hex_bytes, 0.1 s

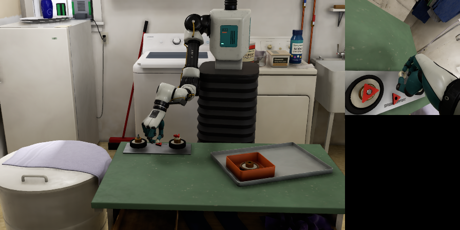R -77 629 1555, 0 100 0, -55 0 -84, 8, tips 18 30 106, 18 63 108, 6 44 66, -10 41 59, -21 40 53. Base. Camera 1494, 0 31 95, 100 1 0

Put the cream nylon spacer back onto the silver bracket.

717821787800800800FFF800800800800800800800800800800800800800800800800800800
